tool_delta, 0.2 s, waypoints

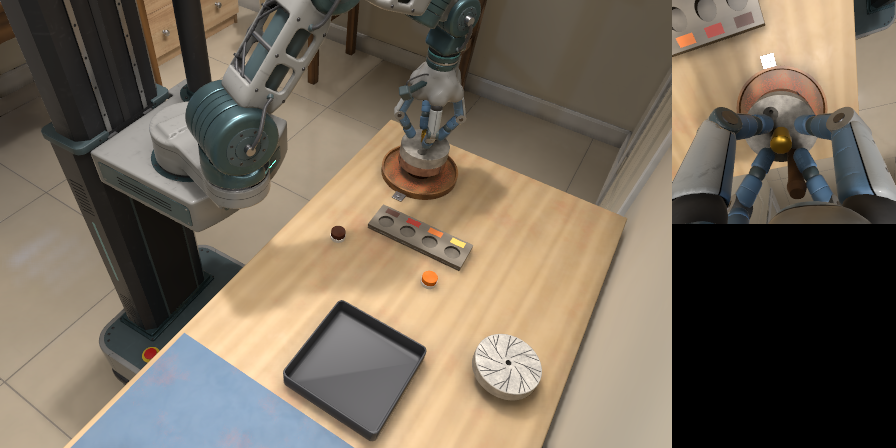R 222 676 887, 0 100 0, 4 0 100, 42, tips 0 -30 158, 30 0 157, 0 31 158, -30 0 158. Base. Camera 791, 4 74 67, 100 -5 0

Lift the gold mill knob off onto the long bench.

R499499500500500555499t500500499i501500500m500499500r500500500 B500500500
